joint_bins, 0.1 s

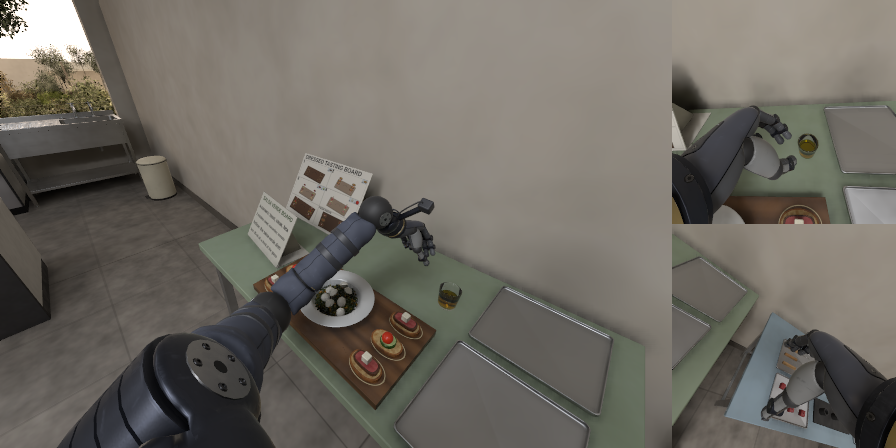R joints 100 65 -77 121 -106 86 -125, 501 -260 313, 0 0 -100, 100 0 0, 96, tips 15 -12 123, 21 106 124, 4 106 125, -13 107 122, -28 104 102. L joints 35 41 -7 95 47 -74 44, 641 350 197, 24 -47 -85, -91 -40 -4, 26, tips 15 -26 124, 24 -67 125, 6 -68 125, -10 -40 66, -22 -39 60. Torso joints 734. Base. Camera 107 71 620, 54 67 -51, 78 -63 0

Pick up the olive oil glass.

128 128 128 128 128 128 128 255 128 128 128 128 128 128 128 128 128 128 128 128 128 128 128 137 116 130 111 121 127 116 70 128 128 128 128 128 128 128 128 128 128 128 128 128 128 128 128 128 128 128
